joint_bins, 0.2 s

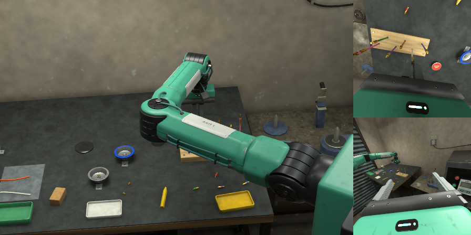R joints 29 22 -1 134 -92 73 -16, 468 -105 393, 29 96 -7, 96 -28 4, 110. L joints 19 90 -24 77 -89 84 -156, 450 752 144, 1 0 -100, -60 80 0, 7. Torso joints 653. Camera -932 -113 1280, 68 47 -57, 54 -84 -4

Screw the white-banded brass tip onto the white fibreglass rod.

128 128 128 128 128 128 128 255 129 127 129 128 126 129 112 1 128
